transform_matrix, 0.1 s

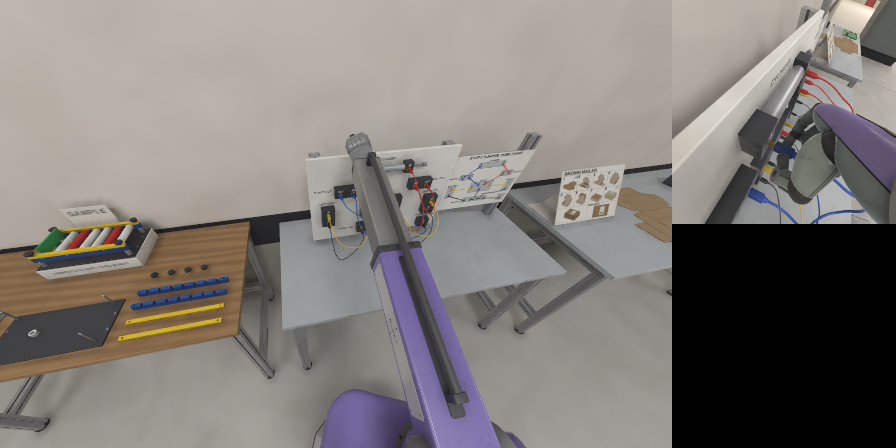R 837 231 405, 28 30 -91, 42 -89 -16, 0, tips 18 36 104, 19 58 104, 7 32 70, -8 29 65, -17 31 57. Base. Camera 36 189 920, 70 15 -70, 21 -98 0
matrix: 0.863 0.422 0.277 0.837 0.340 -0.892 0.297 0.231 0.373 -0.162 -0.914 0.405; gripper: 0.000; thumb: 0.018 0.036 0.104; index: 0.019 0.058 0.104; middle: 0.007 0.032 0.070; ring: -0.008 0.029 0.065; little: -0.017 0.031 0.057
base: 0.000 0.000 0.000

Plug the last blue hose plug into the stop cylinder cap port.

matrix: 0.863 0.423 0.276 0.840 0.342 -0.892 0.297 0.233 0.372 -0.162 -0.914 0.405; thumb: 0.020 0.051 0.095; index: 0.023 0.043 0.093; ring: -0.008 0.028 0.063; little: -0.016 0.031 0.058
